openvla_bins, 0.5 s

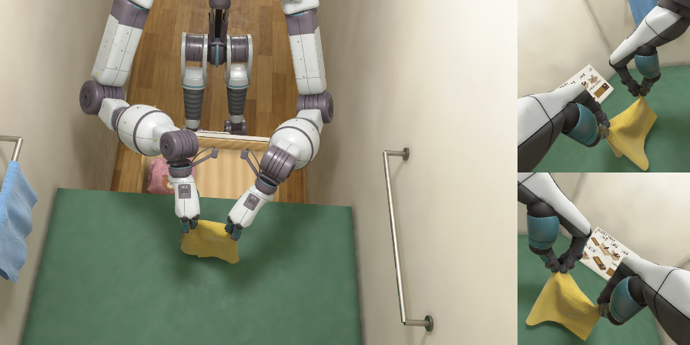R -201 154 1433, -8 64 76, 11 76 -64, 0, tips 17 43 152, 27 59 153, 7 58 153. L -70 166 1442, -24 57 79, 45 -65 61, 0, tips 20 -54 151, 29 -68 155, 6 -63 152. Base. Camera 2385, 11 -45 -88

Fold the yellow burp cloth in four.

128 128 128 128 128 128 0 128 128 128 128 128 128 128 128 128 128 128 128 128 128 128 0 128 128 128 128 128 128 128 128 128 56 135 128
